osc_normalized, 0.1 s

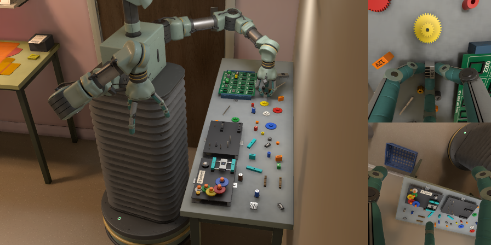R 285 -444 321, 0 0 -100, 0 100 0, 142, tips 0 -82 147, 71 41 147, -71 41 147. L 548 305 22, 0 0 -100, -80 -60 0, 17, tips 0 17 147, 14 -8 147, -14 -8 147. Base. Camera 905 -1489 1164, -33 74 -59, 92 38 -4

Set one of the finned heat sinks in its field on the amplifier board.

[0.000, 0.000, 0.000, 0.000, 0.000, 0.000, -1.00, 0.000, 0.000, 0.000, 0.000, 0.000, 0.000, 0.000, 0.000, 0.000, -0.001, 0.000, 0.012, 0.000, 0.000, 0.000, 0.99, 0.000, 0.000, 0.000, 0.008, -0.004, 0.004, -0.006, -0.006, 0.004, 0.000, 0.000, 0.000]
